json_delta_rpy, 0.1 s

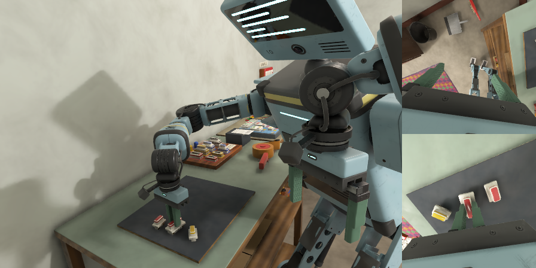R 519 -145 43, 0 0 -100, 46 -89 -1, 14. L 345 259 267, 0 0 -100, 0 -100 0, 110. Base. Camera 645 541 539, -32 -90 -30, -93 36 -9

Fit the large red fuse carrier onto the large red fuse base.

{"right": {"position": {"x": -1.9, "y": -3.7, "z": 16.1}, "grip": 0.00}}
